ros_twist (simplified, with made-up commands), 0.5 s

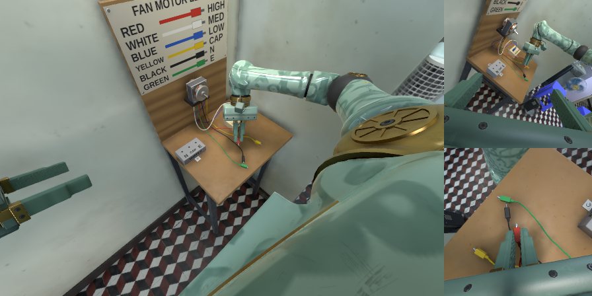R 412 -381 69, -31 31 -90, 62 78 5, 10. L 446 42 285, 13 -92 -38, -88 -28 38, 110. Base. Camera 156 -51 557, 43 -42 -80, -69 -72 0

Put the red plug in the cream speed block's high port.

right_twist: {linear: {x: 0.026, y: -0.069, z: 0.038}, angular: {x: -0.33, y: -0.59, z: 0.14}}
right_gripper: {position: 0.000}
left_twist: {linear: {x: 0.000, y: 0.000, z: 0.000}, angular: {x: 0.00, y: 0.00, z: 0.00}}
left_gripper: {position: 0.110}
cmd_vel: {linear: {x: 0.000, y: 0.000}, angular: {z: 0.000}}
